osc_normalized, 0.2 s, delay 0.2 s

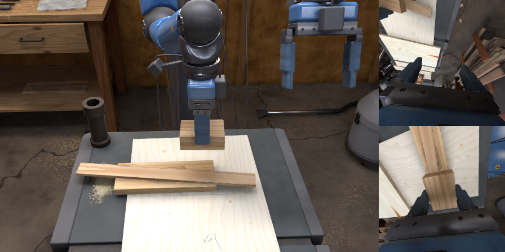R 528 -264 133, 9 0 -100, -90 43 -8, 63. L 662 -117 284, 39 -16 -91, 36 93 -1, 94. Camera 1059 -526 599, -72 32 -61, 40 91 0

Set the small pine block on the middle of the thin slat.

[-0.013, -0.171, -0.134, 0.009, 0.062, -0.039, -0.13, 0.000, 0.000, 0.000, 0.000, 0.000, 0.000, -1.00]
